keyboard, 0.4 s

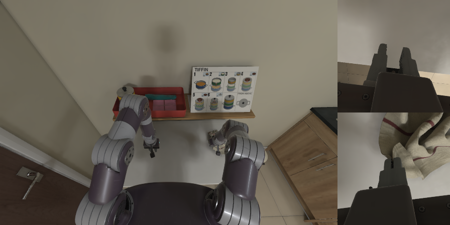R 355 925 481, 10 96 26, 99 -12 8, 2. L -106 814 387, 1 100 6, 100 -1 0, 23. Base. Head 0 48. Camera 1013, 0 74 67, 100 0 0

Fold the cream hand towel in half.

R> a34 r58 s26 k3 e2 j2 x2
